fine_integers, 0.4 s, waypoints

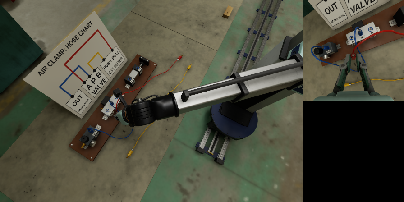R 662 -713 122, 5 -50 -86, -92 30 -23, 15. Base. Camera 773 -520 793, -34 -14 -93, -49 87 4
66245,-71287,12246,15814,-23249,6727,1456,0,0,0

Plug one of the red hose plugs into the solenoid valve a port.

66025,-76301,10806,17128,-19259,7194,0,0,1,0
